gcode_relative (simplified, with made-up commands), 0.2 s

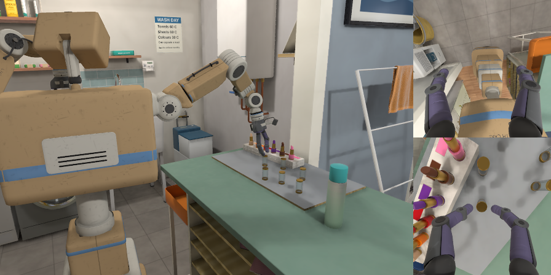R 102 -739 78, -20 -16 -97, -63 78 0, 34, tips 0 -26 146, 0 25 147. L 404 70 285, 0 0 -100, 0 -100 0, 126, tips 0 75 146, 0 -74 147. Base. Camera -961 -63 501, 90 -34 -27, -36 -93 -2

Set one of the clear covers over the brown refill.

T1 G91 G1 X0.8 Y0.0 Z-13.9 A0.0 B0.0 C0.0 S31.8
T1 M100 (thumb) 0.0 1.7 0.0
T1 M100 (index) 0.0 -1.9 -0.3
T2 G91 G1 X0.1 Y-0.5 Z0.0
